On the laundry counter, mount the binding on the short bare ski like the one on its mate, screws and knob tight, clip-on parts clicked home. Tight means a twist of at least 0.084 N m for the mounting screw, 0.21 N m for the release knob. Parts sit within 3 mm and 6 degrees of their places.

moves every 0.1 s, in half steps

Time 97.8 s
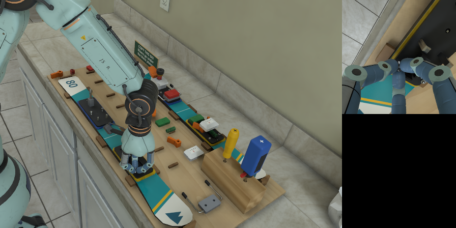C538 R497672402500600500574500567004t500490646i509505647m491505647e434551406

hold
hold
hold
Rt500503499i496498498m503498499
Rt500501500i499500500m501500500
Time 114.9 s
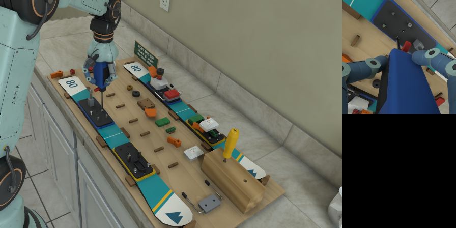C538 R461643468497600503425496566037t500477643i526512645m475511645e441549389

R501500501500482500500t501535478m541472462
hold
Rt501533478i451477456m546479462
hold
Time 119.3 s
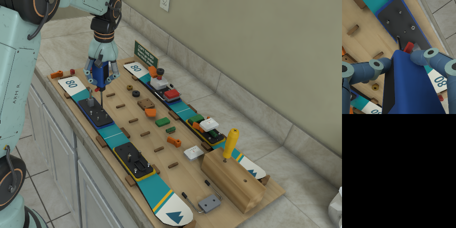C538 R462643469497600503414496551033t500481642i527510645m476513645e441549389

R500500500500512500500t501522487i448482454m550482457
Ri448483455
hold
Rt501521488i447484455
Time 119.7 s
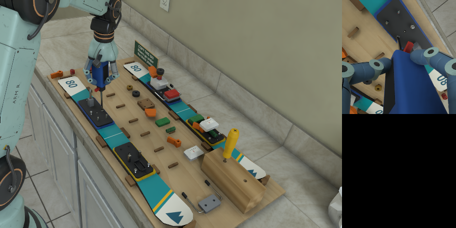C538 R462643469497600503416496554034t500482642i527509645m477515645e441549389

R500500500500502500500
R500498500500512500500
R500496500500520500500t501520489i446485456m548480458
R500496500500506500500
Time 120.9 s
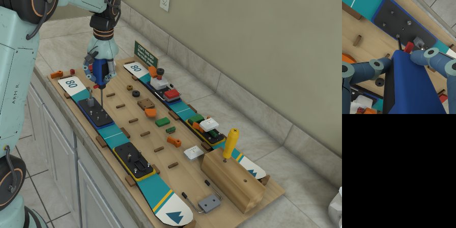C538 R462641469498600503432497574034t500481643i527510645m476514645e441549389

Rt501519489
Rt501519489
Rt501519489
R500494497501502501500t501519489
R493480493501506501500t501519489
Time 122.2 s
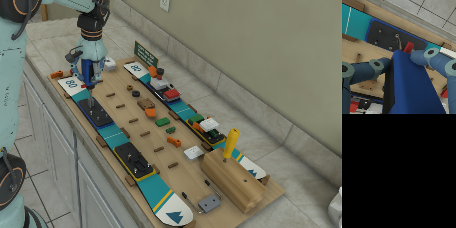C538 R454638461496600507448492585034t500481643i527510645m476514645e437545379

Rt501519489m548480457
Rt501519489
R501504499t501519489
R503510497t502519490
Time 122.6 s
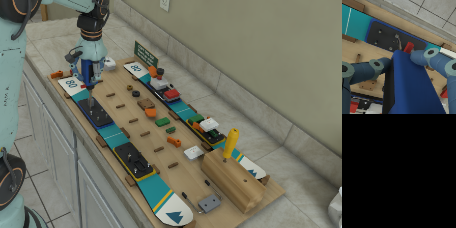C538 R454639461496600507448492585034t500481643i527510645m476514645e437545379

R503512497t502519490
R501510499t502519490
R501512499t502519489
R500512500t502519490
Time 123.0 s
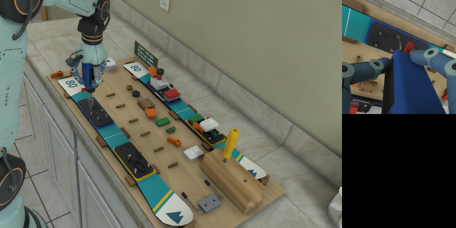C538 R454642461496600507448492585034t500481643i526510645m476513645e437545379

R500512500t502519489
R500516500500500500500t502519489
R500518500t502519490
R500518500t500530479i451477459m545474461
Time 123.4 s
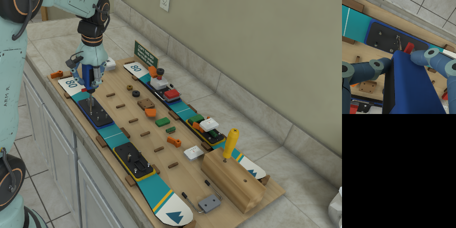C538 R454642461496600508448491585033t500482642i526510645m476514645e437545379

R500518500
hold
R500518500
R500518500
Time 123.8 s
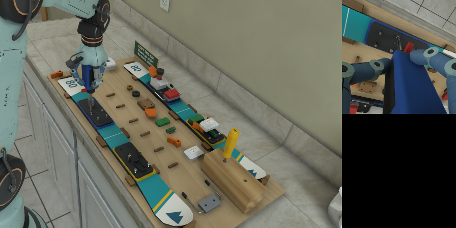C538 R454642461496600508448491585033t500482642i527509645m476513645e437545379

R500518500
hold
R500518500
hold
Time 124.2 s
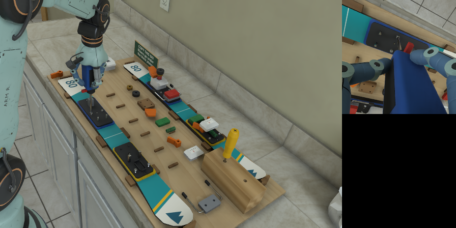C538 R454643461496600508448491585033t500482642i527509645m476513645e438545380

hold
R500518500
hold
hold
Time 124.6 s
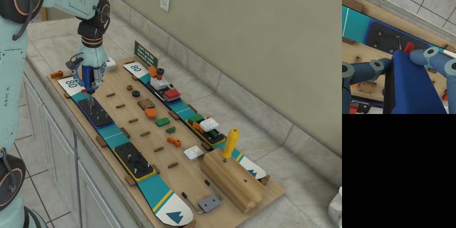C538 R454643461496600508448491585033t500482642i527509645m476513645e438545380

hold
R500516500
R500516500
hold
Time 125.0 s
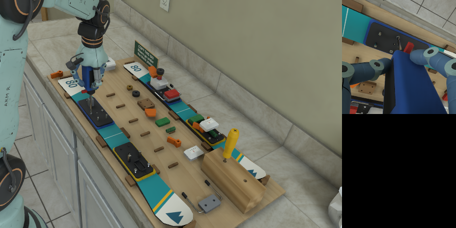C538 R454643461496600508448491585033t500482642i527509645m476513645e438545380

R500516500
hold
hold
hold
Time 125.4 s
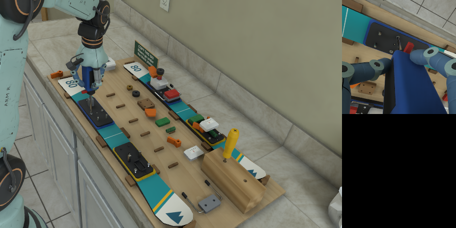C538 R454644461496600508448491585033t500482642i527509645m476513645e438545380

R500514500
hold
R497514497t500527481i447486459m537466461
R496514496i446489459m536465461
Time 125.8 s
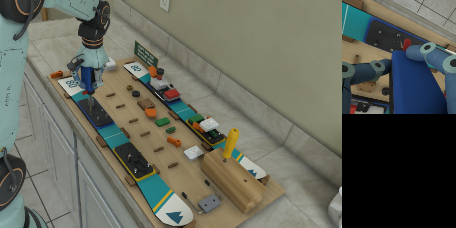C538 R455644461497600509447491584032t500484641i530501644m482520644e438545380

hold
Ri446490459m536464461
hold
Ri445491459m536463460
R497514497496500501500
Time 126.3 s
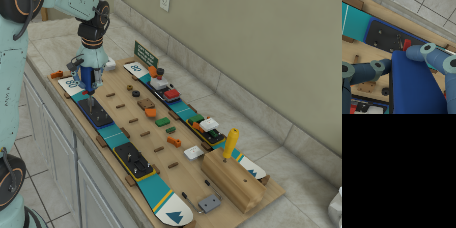C538 R455644461497600509446491584032t500484641i529502644m482519644e438545380

R497508497496488501500t501527481i445492459m535462459
R499504499497476503500
R500502500497470503500t501527481i445492459m536462459
R501500499497470500500
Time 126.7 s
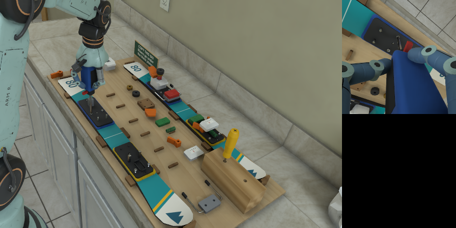C538 R454644461495600507431491571031t500483641i527506644m476510644e438546381

R501500499499482501500
Rt501528481m542473460
R501500501500502500500
Rt501528481m543475461
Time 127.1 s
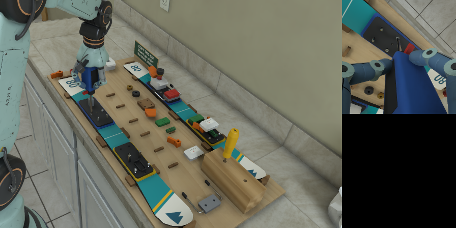C538 R454644461494600506426491567031t500483641i525509645m475508644e438546381

R501500501500500500500
R501502501500484500500
R503502503500468500500t501527481i449485458m544477461
R503500503499460499500
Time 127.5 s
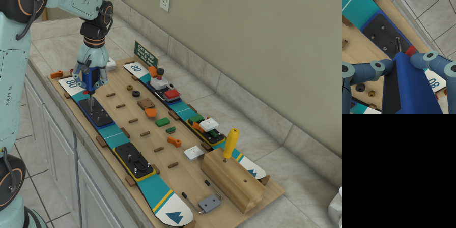C538 R454644461493600505415491553031t500484641i522513645m472504644e438546382

R503500503499460499500i452480459m547481461
R501498504500474500500t500526482i455477459m549483460
R503498503t500525483i457473459m550486461
hold
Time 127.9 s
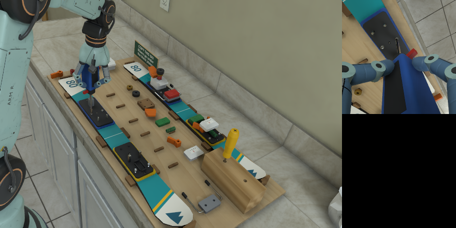C538 R455644461491600503408491539030t500485640i520516645m471502644e439547383

Ri458472459m551488460
hold
Ri458471459m552489460
R500496500
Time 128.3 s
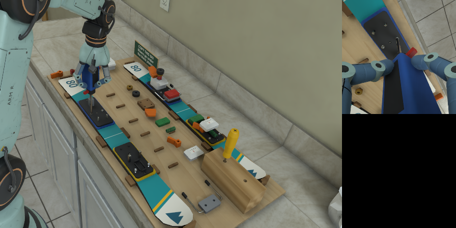C538 R455644461492600503408491539030t500484641i522513645m472504644e439547383

R500494500501490499500t500525483i457472458m552490460
R500494500501482499500
R500494500501496499500
R500494500500512500500
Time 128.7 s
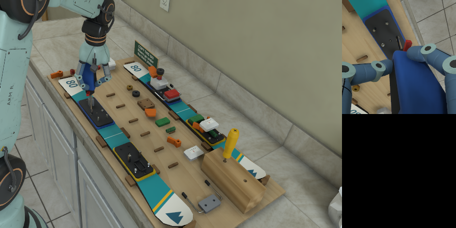C538 R455643462492600504407492535030t500486640i530501644m481517644e439546383

R500494500500506500500i448484457m544477460
R500492500t500522485i447490459m541473460
R500492497500518500500i446492459m539470459
R499494496499540501500
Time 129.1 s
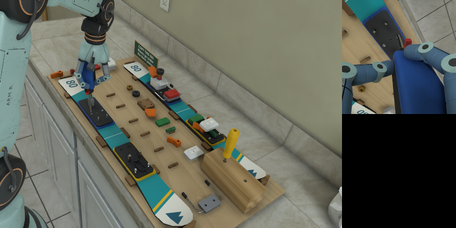C538 R455642461493600505411492545029t500487640i529499643m482518644e438546382

R499498499499532501500i446493459m540470458
R500498500500512500500
Rt500521486i445494458m540469457
hold
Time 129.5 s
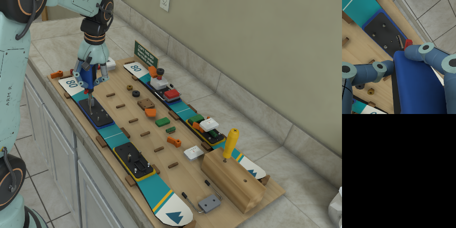C538 R455642461493600505416492554029t500486640i529500643m481516644e438546381

R501494496
R510476484500504500500i445494458m541470456
R523456469500512500500
R544454439501520501500
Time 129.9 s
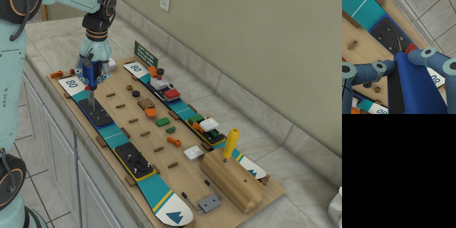C538 R458636456494600506420491559029t500486640i523511645m472506644e438544377

R563464413501528501500t501521486m546477458
R573478400501534501500i454478457m551487460
R573492397501536501500t500517489i459471456m553494462
R574498396501540501500i461467455m554499463
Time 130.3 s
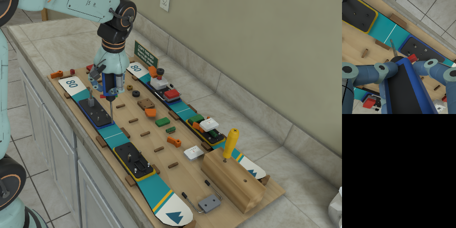C538 R474632435494599509437489577028t500489639i515520645m471495642e433541362

R574498398501540501500i461466453m554500462
R575498397501540501500t499516490i461466452m555501461
R574500398501538501500t499516490i461465451m556502461
R573506397500534500500t499516490i461465450m557504460
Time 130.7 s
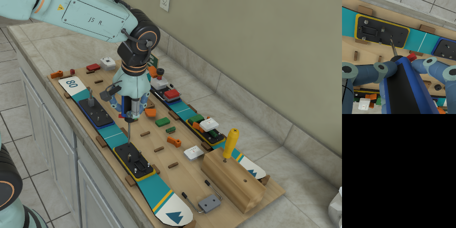C538 R490632413495599513463486592027t500488639i516517645m471495642e428540357

R570514403500528500500t499516490i461465450
R551528429500520500500t499516490i461465449
R528538461500512500500t498517489m557504460
R513526484t498519488i459468450
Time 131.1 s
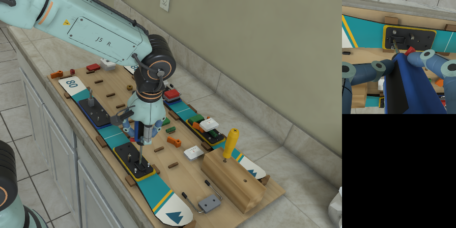C538 R499639400496599515475485596028t500485641i526503645m476505644e429540359

Rt498521487i456473452
Rt499518489i450490458m546482457
Rt498508495i469507484m533460457
R501494499t499508495i472511489m532458456
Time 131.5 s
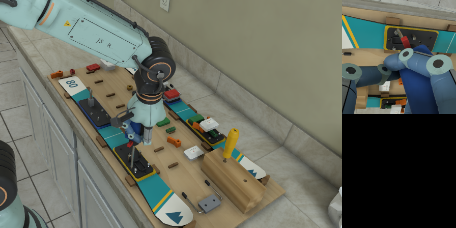C538 R499639400496599514475485596022t500495636i512484632m493530642e430541359

R510476499500502500500t499509494i471513488m532457454
R525454497500506500500t499510494i469514487m530455455
R557444492501512499500t499510494i468516487m529454455
R586446485504518499500t499511493i468518487m528453455
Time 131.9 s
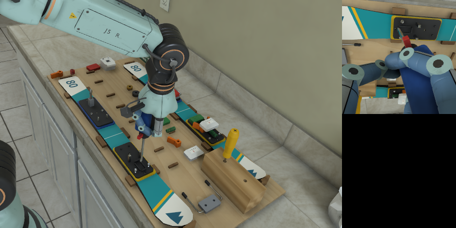C538 R508629398498599515481485597022t500494637i513484633m492529643e431541360

R606458482504522499500t499511493i467521487m528452454
R612474482504522499500i466523487m527451454
R613486483504524499500t500511492m526450454
R615494482506526497500
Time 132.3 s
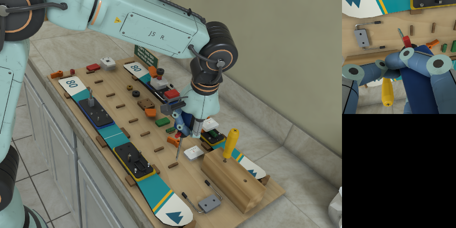C538 R532624395502598518499482598022t500494637i513484633m492529643e447544364

R617498482506526497500t500512491i467524488
R617500482507526499500
R615502482507526499500
R613502483507524496500
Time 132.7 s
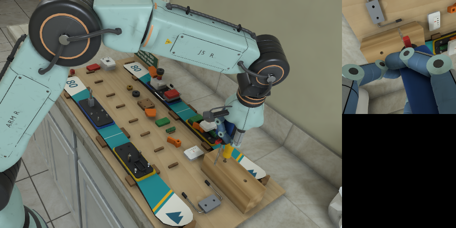C538 R558624391506597522518477596022t500495637i513484633m492529643e467552365

R610508483506520497500
R605516483506516497500t500513490i467524489m525449454
R574530489504512499500
R538536496
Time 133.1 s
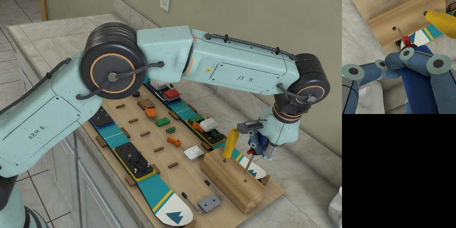C538 R577629388509597524528474593022t500495637i513484633m492529643e485565364

R514522500501504499500
hold
R497500500501500499500
hold
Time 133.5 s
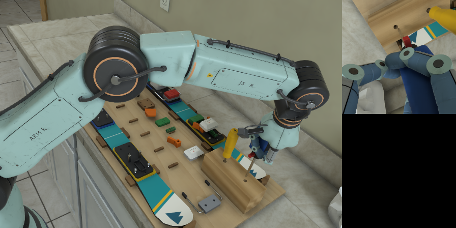C538 R578631388510596525528473592022t500495637i513484633m492529643e486566364

R500498500
Rt500514489
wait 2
R499502499499500499500
R497506497497500494500
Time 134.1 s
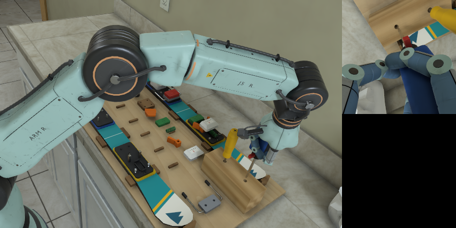C538 R578632388511597524528474592022t500495637i513484633m492529643e486566364

R499510499
R497510500
R500516500
R500520500
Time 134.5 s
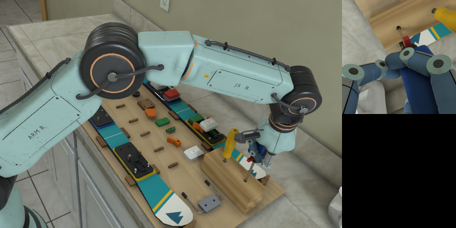C538 R578635388512596523527474593022t500495637i513484633m492529643e485565364

R500528500
R500536500
R499544499
R499544499
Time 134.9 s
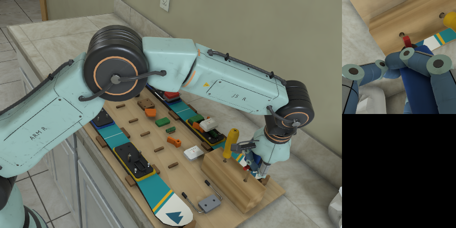C538 R578644388512596524527474593022t500495637i513484633m492529643e486566365

R500538500t500515488m525448455
R500530500
R500518500
R499510499
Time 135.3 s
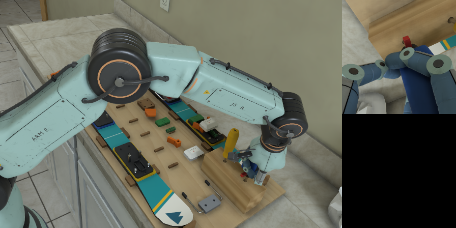C538 R578650388512596524527474593022t500495637i513484633m492529643e487567365

R499504499
hold
hold
R499502499t500510492i480508494m526463469
R496502499t500499500i499500500m501500500
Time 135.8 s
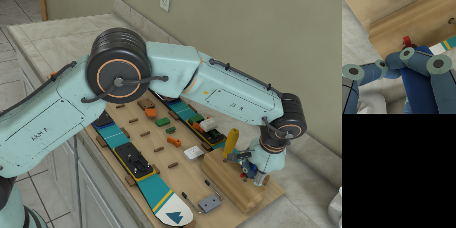C538 R578650388512596524527474593022t500495637i513484634m491530643e487567365

R492502494499500501500t500498500i502501500m498501500
R486502491t500499500i501500500m499500500
R484502490t500497500i502501500m499499499
R486500491t500497501i501501501m501496499
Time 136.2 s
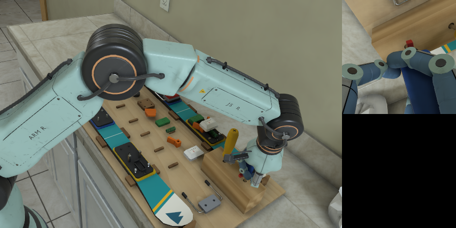C538 R575650386512596523528474593028t500493637i515485634m486535644e486565364

R487496496t500479506i513515507m488496501
R492488500t500469508i524527511m472497502
R494478503t500467507i524532510m462497500
R496468504500502500500t500477504i518523506m468500499
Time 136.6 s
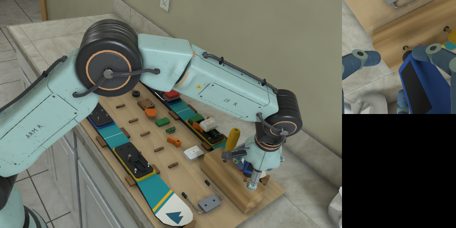C538 R574647386512597523528474593071t500461645i536512645m456530646e483564364

R500466508496514504500t500489502i508515502m490497500
R504468513493526507500i503508501m506496501
R506474514493534510500t500497500m511495501
R506478514491536511500t500498500i501502500m508496501
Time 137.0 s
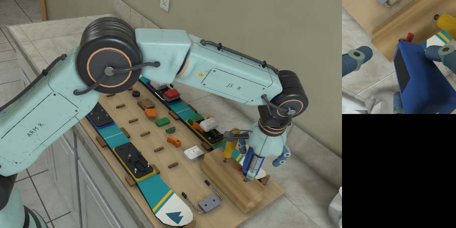C538 R574640388510598516547481586081t500453646i541523647m456526646e483564366

R506484514490534510500i501501500
R506488514490534510500
R506492514491536511500
R506496514491536511500
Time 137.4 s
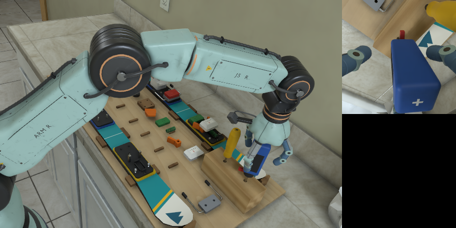C538 R575637391506600507570491571080t500452647i541523647m458524647e487568369

R504498513490534510500
R504498513491530508500
R504500510494524506500
R503502506496516504500
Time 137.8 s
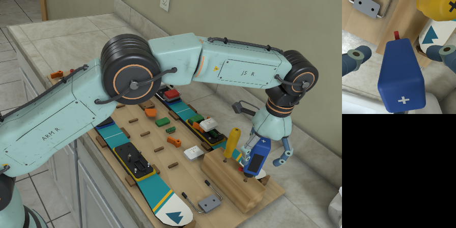C538 R576637393501600500583499555080t500452647i541523647m458524647e491573372

R501500504497508503500
hold
hold
R500500500
R500500500500502500500
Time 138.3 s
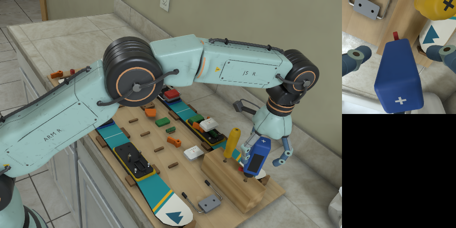C538 R576637394500600500585500553080t500452647i541523647m458524647e492574373

R500502500500512500500
R500502500500522500500
R501504501500538500500
R501506501500550500500
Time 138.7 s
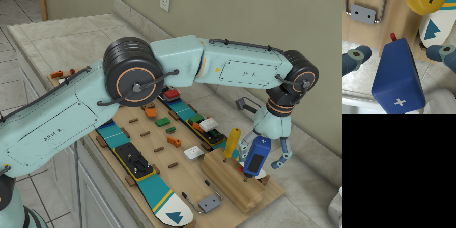C538 R576638394500600500594500534080t500452647i541523647m458524647e492575373

R503510500499558501500
R501512499499560501500
R500514500499558501500
R500516500499550501500
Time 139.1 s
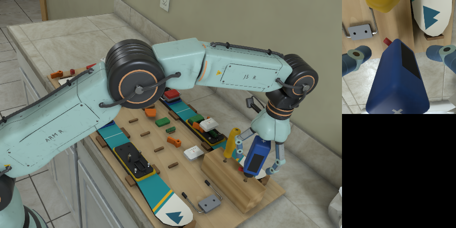C538 R576641394499600499600501491080t500452647i541524647m458524647e493576373

R501520501500538500500
R500522500499526499500
R499522499500514500500
R500520500500504500500
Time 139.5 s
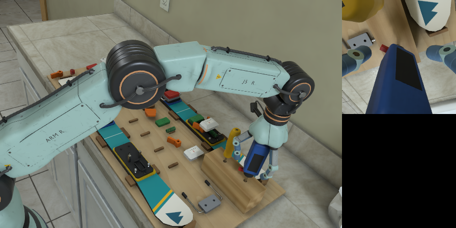C538 R576645394499600499597501474080t500452647i541524647m458524647e493576374

R501514499
R500508500t500505500i495498500m504497500
R500504500
Rt500505500m504497500
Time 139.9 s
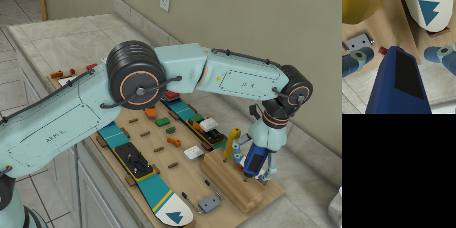C538 R576647394499600499597501474072t500456647i538522647m461522647e494577374

Rt500505500i496497500m505498500
Rt500505500i496497500m505498500
Rt500505500i496497500m505498500
Rt500505500i495498500m505497500
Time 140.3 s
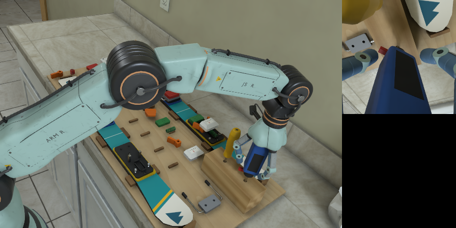C538 R577647394499600499597501474062t500462647i534519647m466520647e494577374

Rt500505500i495498500m505497500
Rt500505500i495497500m505497500
Rt500505500i495497500m505497500
Rt500505500i496497500m505497500
